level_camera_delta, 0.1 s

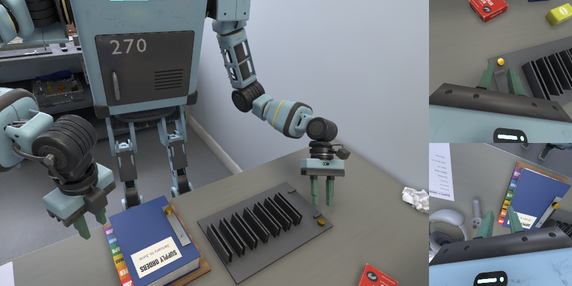R -215 480 335, -1 100 -1, 48 1 87, 30. L 350 585 518, 1 72 -69, -100 -1 -2, 30. Base. Camera 1385, 4 61 80, 100 -7 0

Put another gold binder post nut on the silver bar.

L500509490500500499500 B500500500
